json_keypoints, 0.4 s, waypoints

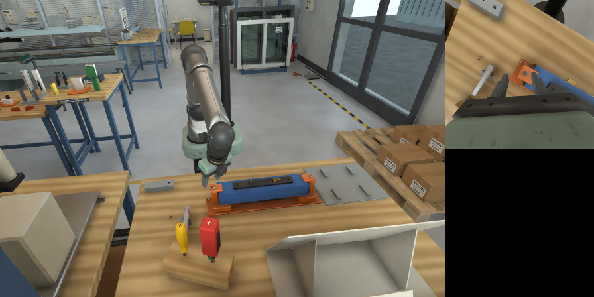R 542 17 135, -26 -18 -95, -56 83 0, 48. Base. Camera 1235 -1 716, -83 8 -54, 12 99 -4
{"arm": {"points": [573.2, 38.3, 249.2, 561.4, -11.6, 135.4, 522.8, 44.8, 135.2]}, "base": [0.0, 0.0, 0.000]}

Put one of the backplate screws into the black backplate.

{"arm": {"points": [570.9, -62.7, 233.9, 557.0, -99.1, 115.4, 548.4, -31.3, 115.2]}}
